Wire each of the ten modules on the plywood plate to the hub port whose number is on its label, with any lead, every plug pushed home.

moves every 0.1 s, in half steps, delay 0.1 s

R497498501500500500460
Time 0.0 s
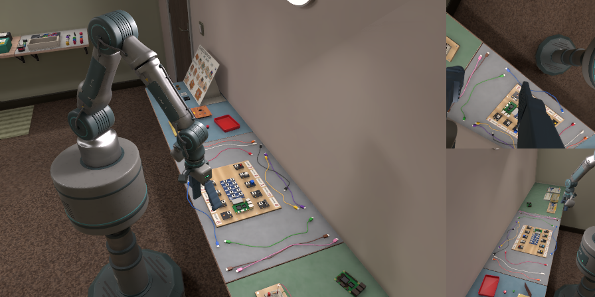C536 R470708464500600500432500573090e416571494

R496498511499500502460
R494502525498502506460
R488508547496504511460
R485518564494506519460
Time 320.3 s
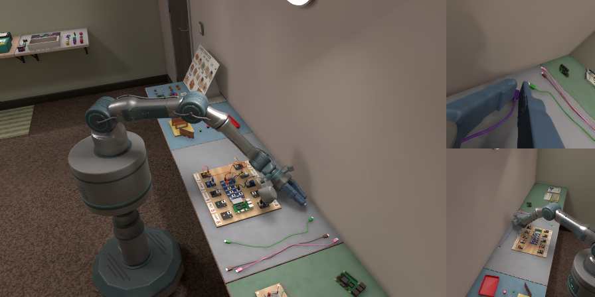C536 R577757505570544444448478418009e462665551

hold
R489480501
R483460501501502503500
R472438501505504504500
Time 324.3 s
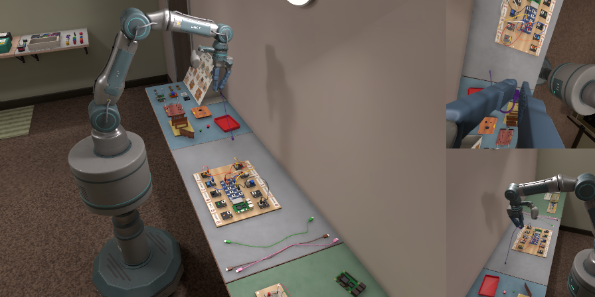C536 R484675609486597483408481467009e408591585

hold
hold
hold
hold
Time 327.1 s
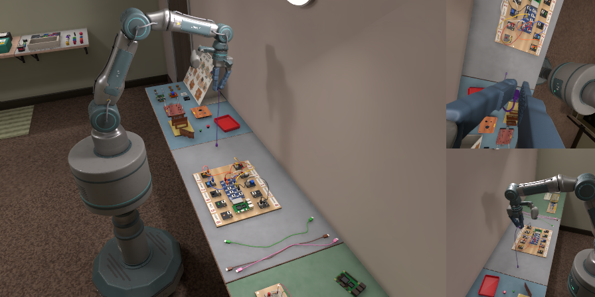C536 R484675610486598483408481467009e408591585

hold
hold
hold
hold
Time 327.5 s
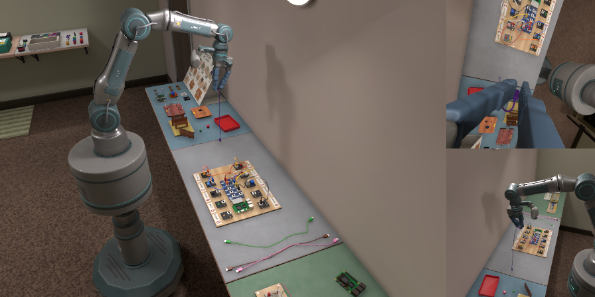C536 R484675610486598483408481467009e408591585

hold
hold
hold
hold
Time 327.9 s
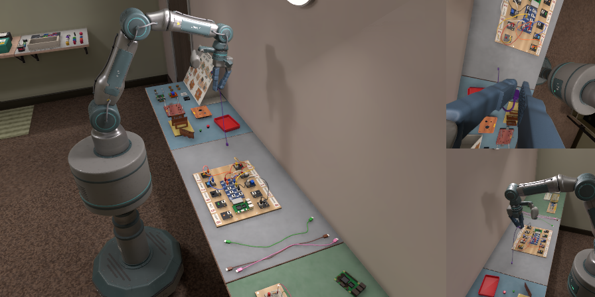C536 R484675610486598483408481467009e408591585

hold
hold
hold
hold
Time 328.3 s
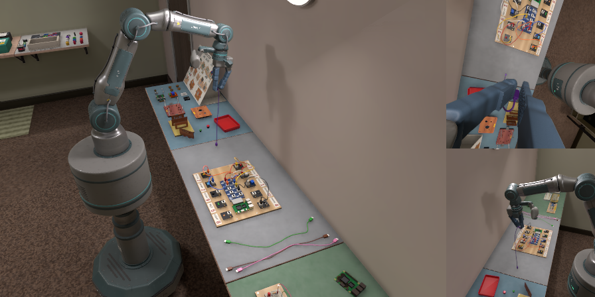C536 R484675610486598483408481467009e408591585

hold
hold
R496510499
R496522499
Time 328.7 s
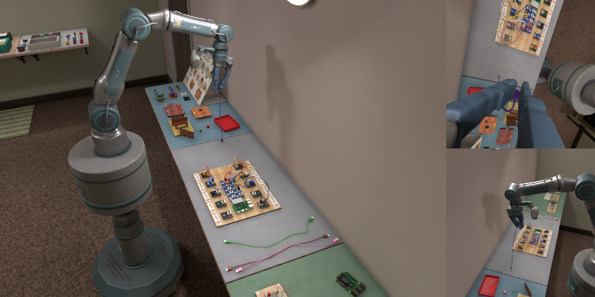C536 R484675610486598483408481467009e408591585

R498534493
R500536481501502498500
R500528456505512497500
R502516431508522494500
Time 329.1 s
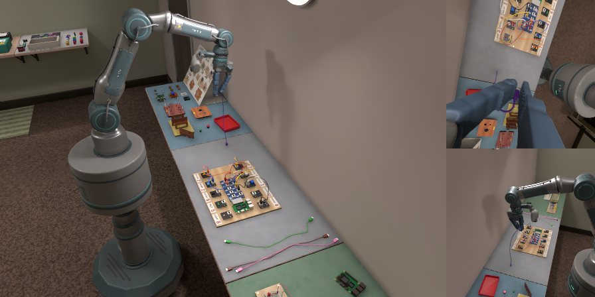C536 R484681608486598483407481467009e409591585

R507514411513530492500
R509520404516534491500
R510530400516538491500
R508536399516538491500
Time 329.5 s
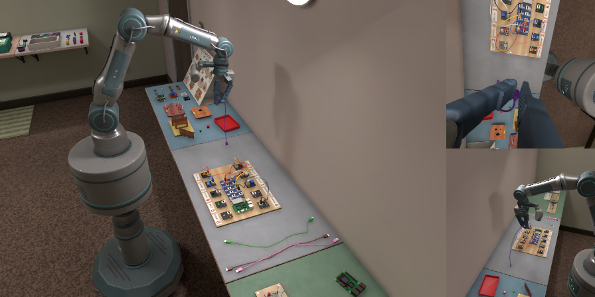C536 R486686592488599494402487484009e407589576

R508544399514538490500
R510550402514536490500
R508558406514536490500
R508566408516536491500
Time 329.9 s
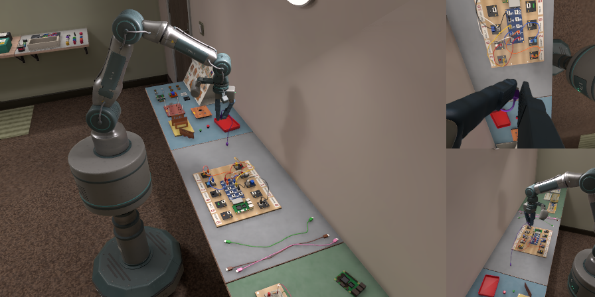C536 R488695572494600507401494509009e407588567

R508574412514538490500
R508578418515538488500
R508582427515538488500
R506584432514538490500
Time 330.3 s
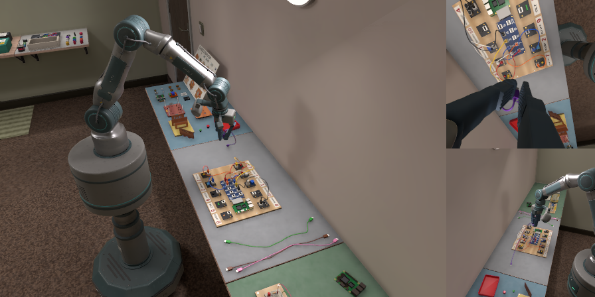C536 R491710555504598519406498534009e412591557

R506588439514536490500
R507590448516536491500
R505592455516538491500
R505590461514538490500
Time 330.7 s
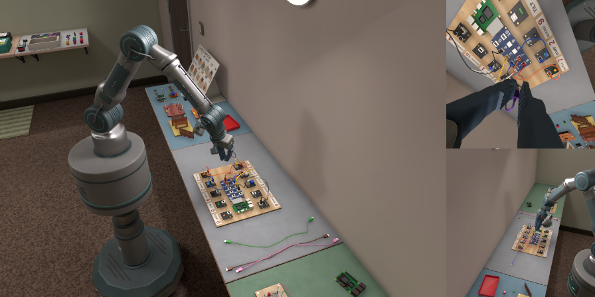C536 R493727542516595527417498556009e420598546

R504582470512534489500
R501572477512530489500
R501560484511526493500
R500548487508522494500
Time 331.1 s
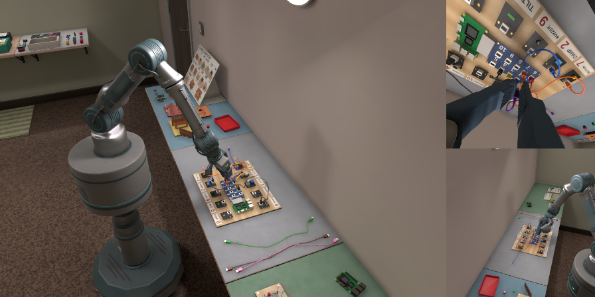C536 R494745535529591531433496574009e427607537

R501534492506516496500
R499522496504510495500
R499510497
hold
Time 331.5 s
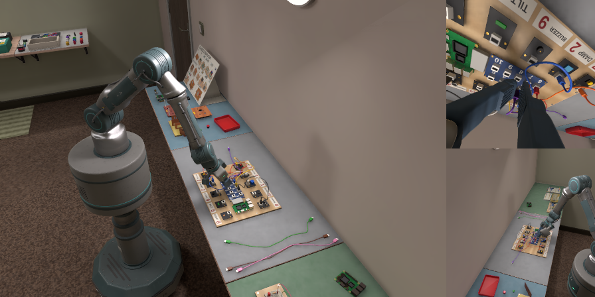C536 R495753533535588531442494581009e431613533

R498496499500500500500
hold
hold
hold
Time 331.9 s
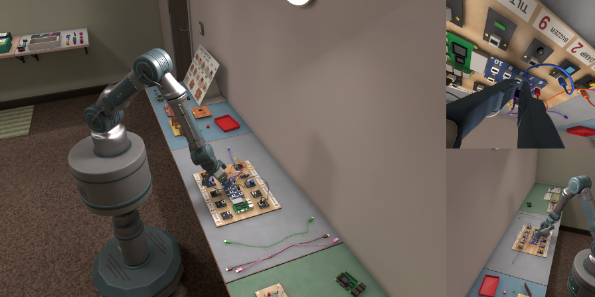C536 R495754533536588531443494582009e431613532

R497508501503502499500
R496518501503502497500
R496522501503502497500
R496516501
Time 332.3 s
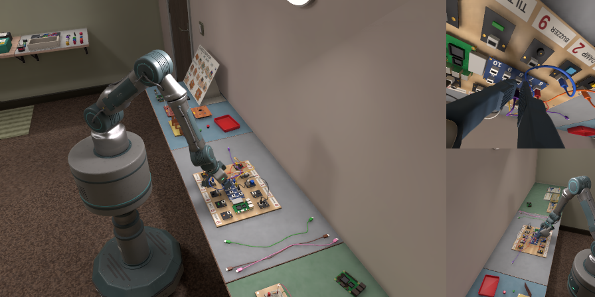C536 R495756533536587532443494582009e432615531

R497510501
R497508501
R498506499
hold
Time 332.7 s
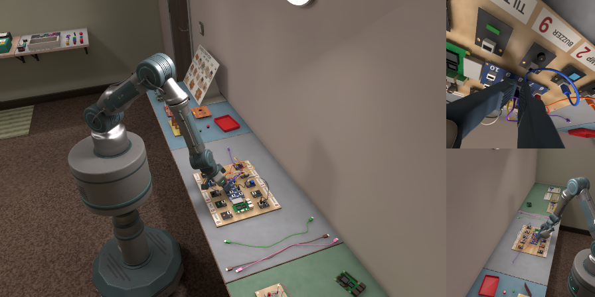C536 R495759533537587532444494582009e434617530

R497502501
R498502506500500500495
R499506504
R499510502
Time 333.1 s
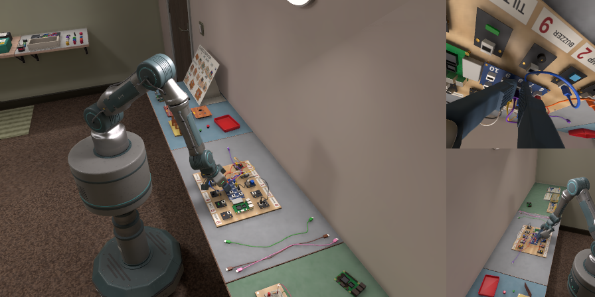C536 R495759533538587532444494582009e434617530

R500514500506500502500
R500518500507500504500
R500520500507500504500
R503518499
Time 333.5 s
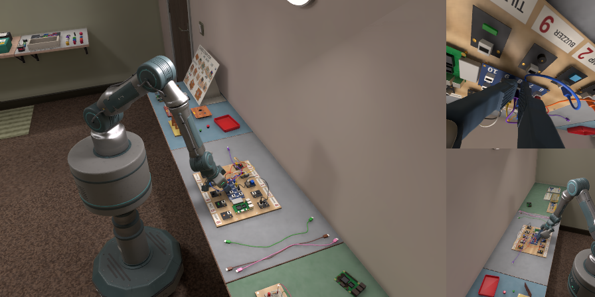C536 R495760534537586536443490582008e435619529

hold
hold
hold
R502518501
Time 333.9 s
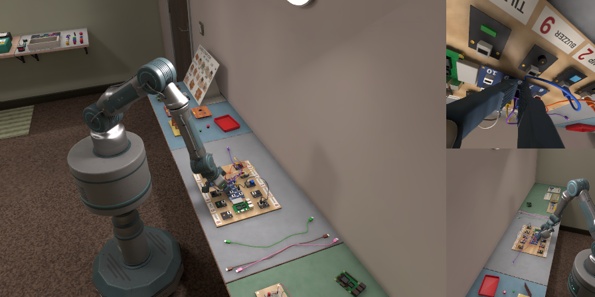C536 R495760534536585538443488581008e435620528

hold
hold
hold
hold
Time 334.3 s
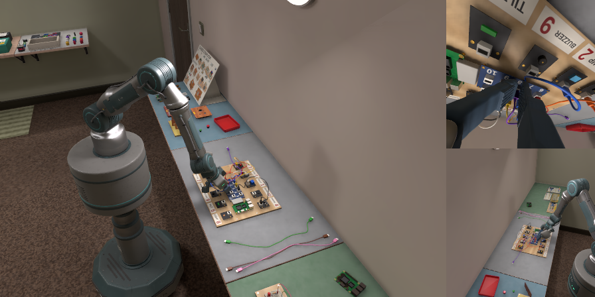C536 R495760533536585538443489581008e435620528

hold
hold
hold
hold
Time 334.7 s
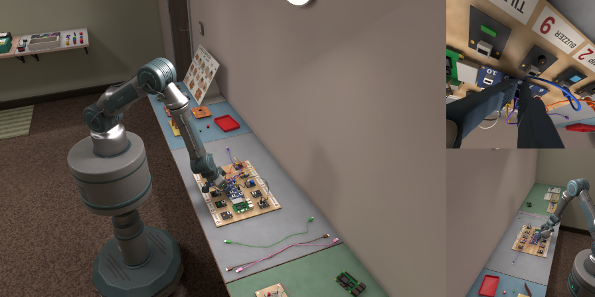C536 R495760533536585538443489581008e435620528

hold
hold
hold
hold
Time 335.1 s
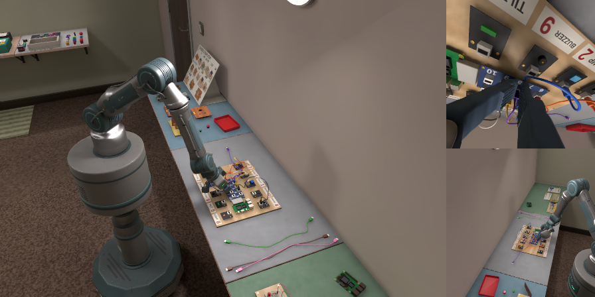C536 R495760533536585538443489581008e435620528

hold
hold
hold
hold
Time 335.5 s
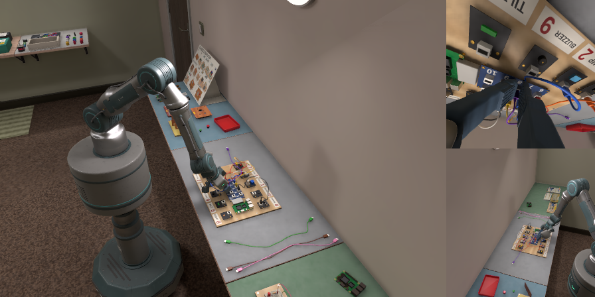C536 R495760533536585538443489581008e435620528

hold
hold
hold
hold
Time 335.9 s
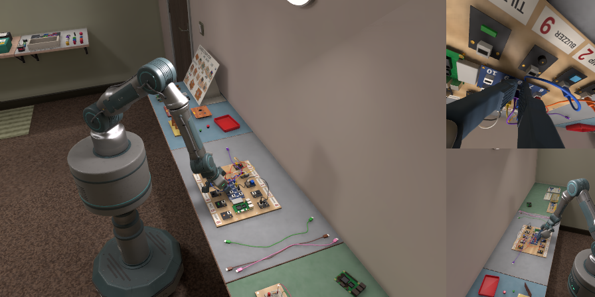C536 R495760533536585538443489581008e435620528

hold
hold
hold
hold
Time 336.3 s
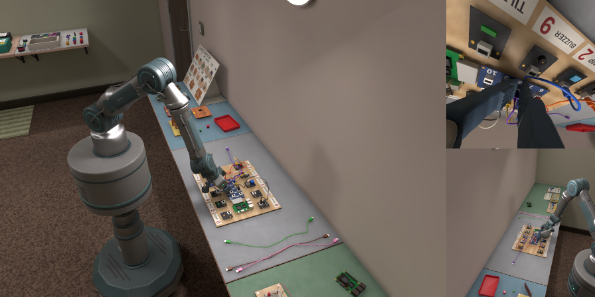C536 R495760533536585538443489581008e435620528

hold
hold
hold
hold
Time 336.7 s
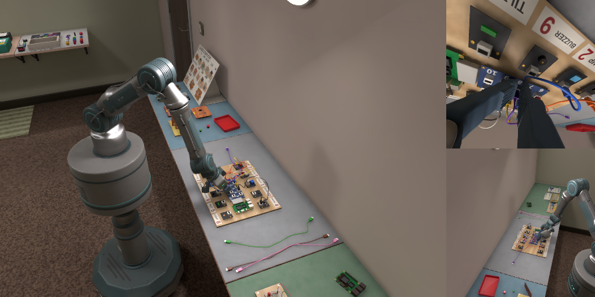C536 R495760533536585538443489581008e435620528

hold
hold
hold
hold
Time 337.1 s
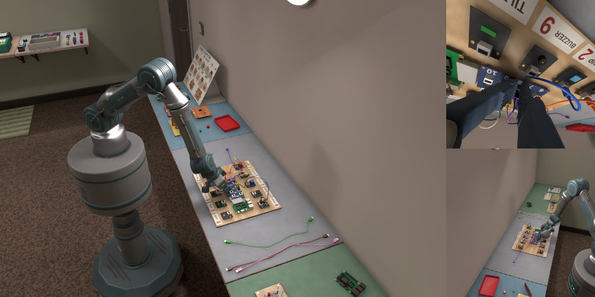C536 R495760533536585538443489581008e435620528

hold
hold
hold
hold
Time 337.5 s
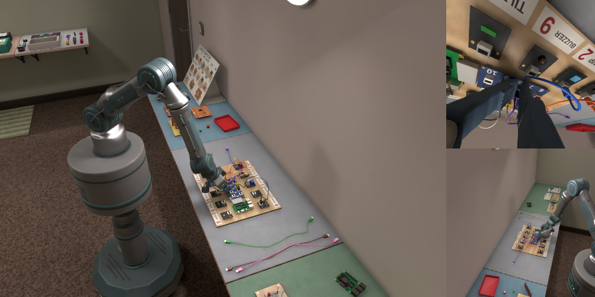C536 R495760533536585538443489581008e435620528

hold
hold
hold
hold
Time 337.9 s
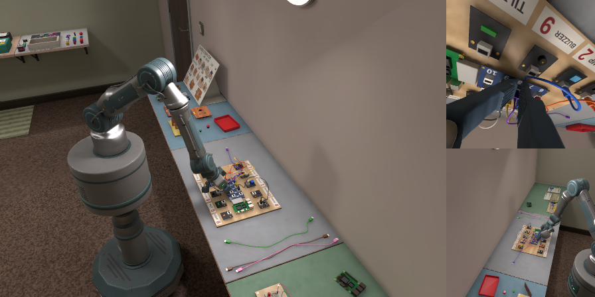C536 R495760533536585538443489581008e435620528

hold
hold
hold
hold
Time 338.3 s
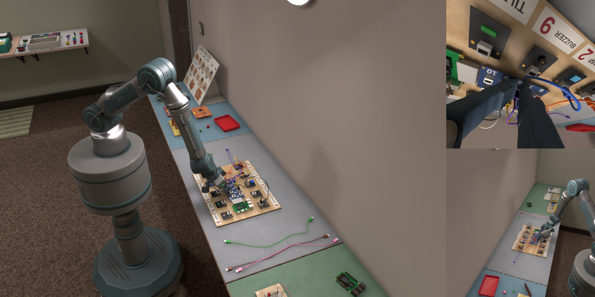C536 R495760533536585538443489581008e435620528

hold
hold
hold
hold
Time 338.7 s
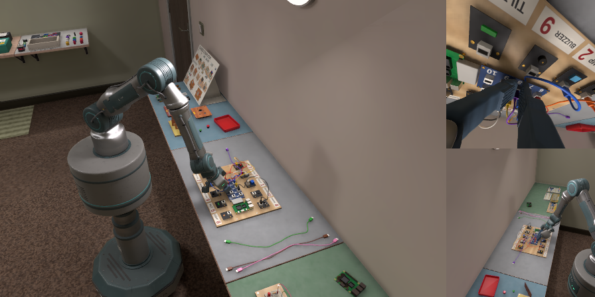C536 R495760533536585538443489581008e435620528

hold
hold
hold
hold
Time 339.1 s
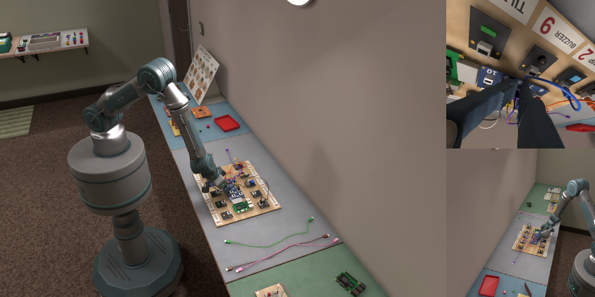C536 R495760533536585538443489581008e435620528

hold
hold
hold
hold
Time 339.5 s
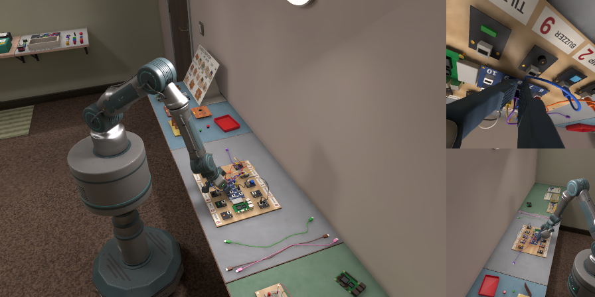C536 R495760533536585538443489581008e435620528

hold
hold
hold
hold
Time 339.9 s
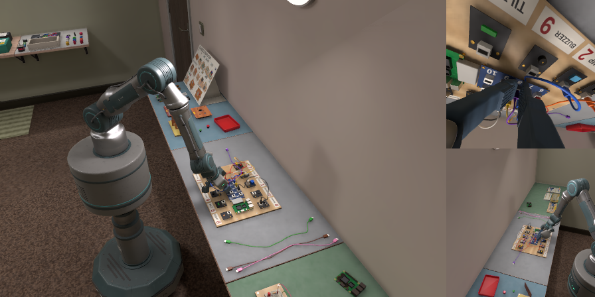C536 R495760533536585538443489581008e435620528

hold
R500508500
R497500501497502501510
R497498503497502501508
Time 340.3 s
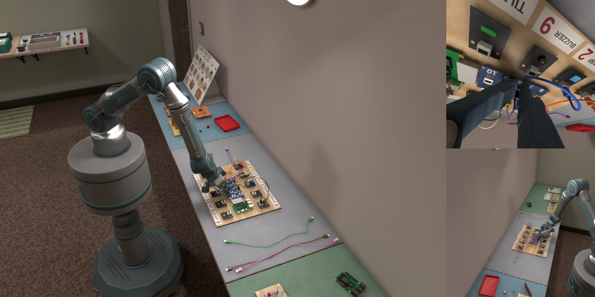C536 R495760533536585537443489581008e435620528

hold
hold
R497496503
R495490503
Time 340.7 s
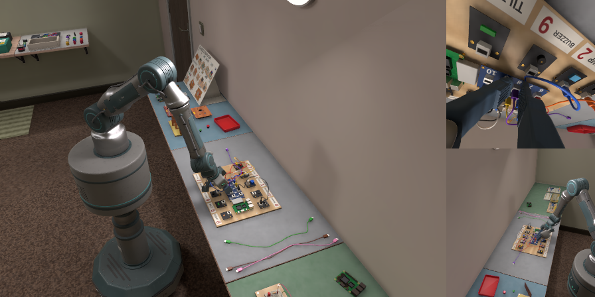C536 R495760534536586536444489582016e435619529

R490480499
R484464497
R479448493500502500506
R482432496502504507500
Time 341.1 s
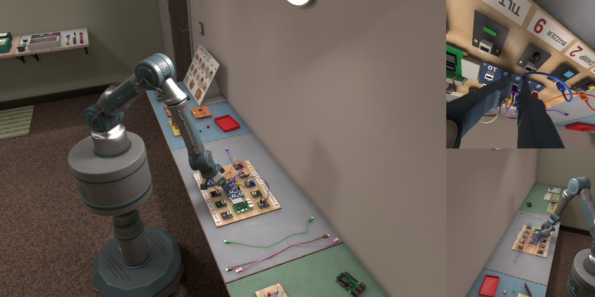C536 R493756533536586536444489582016e433616529

R487420502506510513500
R493406515510514520500
R496400526513518525500
R501406534511522529500
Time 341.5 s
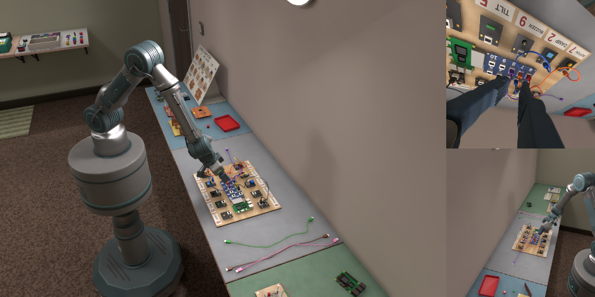C536 R491739535530588538452480585022e424606534

R507418542513524532500
R511432548514524532500
R514442551515522530500
R513454555515522530500
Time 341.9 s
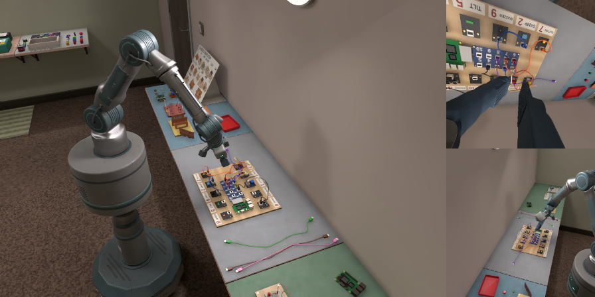C536 R493724543518589541472464589022e419599542

R512460557515522530500
R514470559515524530500
R514474559513524530500
R511482561513524530500
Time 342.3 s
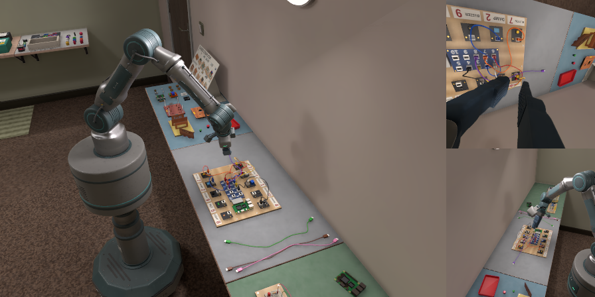C536 R496717555506588548495452588022e422600546

R511488561515522530500
R509496562515522530500
R509500562515522530500
R506506563514524528500
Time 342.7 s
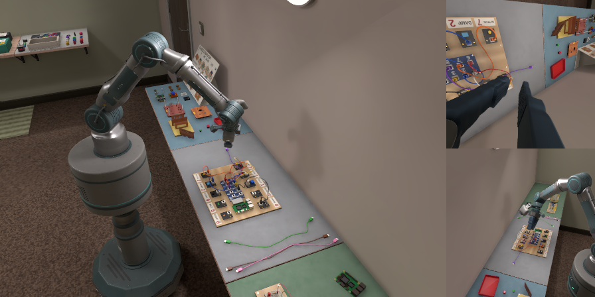C536 R498716567495583555519446582022e427604549

R504510563514524528500
R502516562515524530500
R502522562515522530500
R502528562515522530500
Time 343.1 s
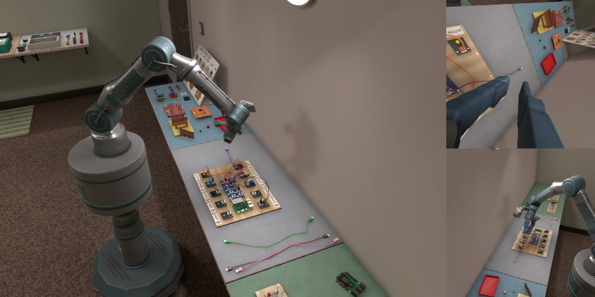C536 R500718580488576564544446572022e434609552

R498534563514524528500
R496540562514524528500
R494546561513524530500
R494554561513524530500
